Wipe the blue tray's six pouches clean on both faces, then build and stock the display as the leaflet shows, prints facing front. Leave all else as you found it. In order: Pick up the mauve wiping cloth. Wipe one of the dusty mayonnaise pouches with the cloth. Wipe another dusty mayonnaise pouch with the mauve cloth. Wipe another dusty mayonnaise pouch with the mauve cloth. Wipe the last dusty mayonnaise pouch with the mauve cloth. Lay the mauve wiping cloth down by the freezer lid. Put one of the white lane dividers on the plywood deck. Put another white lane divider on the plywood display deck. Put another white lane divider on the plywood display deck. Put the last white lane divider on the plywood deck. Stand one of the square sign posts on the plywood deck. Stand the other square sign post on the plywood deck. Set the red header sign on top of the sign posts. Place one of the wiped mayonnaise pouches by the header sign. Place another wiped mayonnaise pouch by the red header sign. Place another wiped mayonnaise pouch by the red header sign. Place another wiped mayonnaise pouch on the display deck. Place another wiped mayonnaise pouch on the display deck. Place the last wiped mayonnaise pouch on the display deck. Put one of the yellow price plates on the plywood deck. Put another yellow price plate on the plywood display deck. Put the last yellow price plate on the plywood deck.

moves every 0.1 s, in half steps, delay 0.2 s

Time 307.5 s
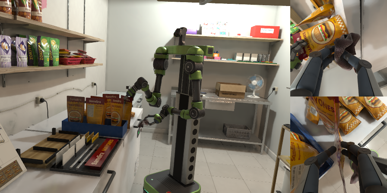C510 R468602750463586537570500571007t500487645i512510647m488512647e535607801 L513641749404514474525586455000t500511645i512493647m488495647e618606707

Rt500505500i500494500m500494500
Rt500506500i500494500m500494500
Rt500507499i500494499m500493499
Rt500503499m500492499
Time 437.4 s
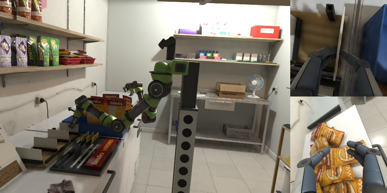C510 R465594836484563576589542483042t500470646i512529647m488529647e521632744 L372639670458590494507510599000t500508645i512491646m488491646e470616625

Lt500504500i500496500m500496500
L501498498t500505500i500495500m500495500
Lm500497500
Lt500503500m500498500
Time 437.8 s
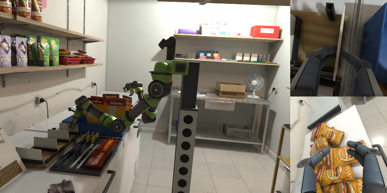C510 R465594836484563576589542483042t500470646i512529647m488529647e521632744 L372639670458591494507510599008t500513645i512487646m488487646e470616625

hold
hold
hold
L501472498
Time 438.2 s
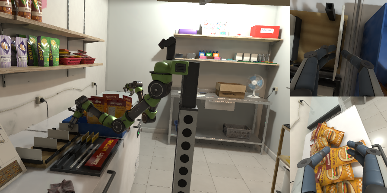C510 R465594836484563576589542483042t500470646i512529647m488529647e521632744 L372639670458591494507510599013t500516645i512485646m488485646e470616625

L502444494500498500500
L511412478501490498500
L521402455505476494500
L535408426508460491500
